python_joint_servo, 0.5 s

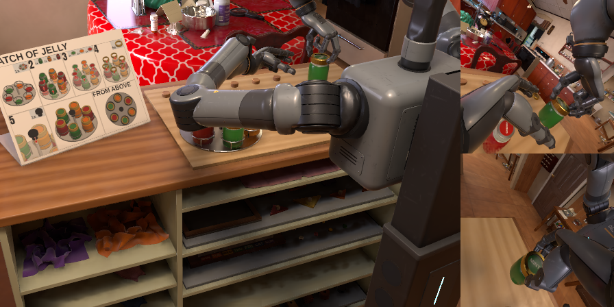R joints 108 45 -96 81 131 -115 -154, 540 -149 225, 1 0 -100, -88 -48 -1, 51, tips 17 13 124, 27 80 125, 6 80 125, -14 43 56. L joints 58 52 -54 96 137 -34 18, 567 -55 203, -48 -84 -26, -87 49 1, 94, tips 17 9 123, 29 -102 125, 6 -103 125, -13 -40 66. Torso joints 655. Base. Camera -694 875 870, 73 -42 -54, -48 -88 4
right.servo_j([1.888, 0.793, -1.677, 1.405, 2.287, -2.009, -2.696])
right.gripper.move(0.051)
right.move_thumb(0.017, 0.013, 0.124)
right.move_index(0.027, 0.080, 0.125)
right.move_middle(0.006, 0.080, 0.125)
right.move_ring(-0.014, 0.043, 0.056)
left.servo_j([1.008, 0.908, -0.943, 1.682, 2.393, -0.598, 0.307])
left.gripper.move(0.094)
left.move_thumb(0.017, 0.009, 0.123)
left.move_index(0.029, -0.102, 0.125)
left.move_middle(0.006, -0.103, 0.125)
left.move_ring(-0.013, -0.040, 0.066)
torso.move(0.655)
base.move(0.000, 0.000, 0.000)

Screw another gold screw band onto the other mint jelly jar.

right.servo_j([1.900, 0.788, -1.681, 1.434, 2.252, -2.014, -2.767])
right.gripper.move(0.036)
right.move_thumb(0.019, 0.043, 0.117)
right.move_index(0.026, 0.066, 0.123)
right.move_middle(0.006, 0.064, 0.121)
right.move_ring(-0.013, 0.043, 0.056)
left.servo_j([1.030, 0.729, -1.048, 1.687, 2.301, -0.411, 0.365])
left.gripper.move(0.095)
left.move_thumb(0.016, 0.008, 0.123)
left.move_index(0.028, -0.103, 0.124)
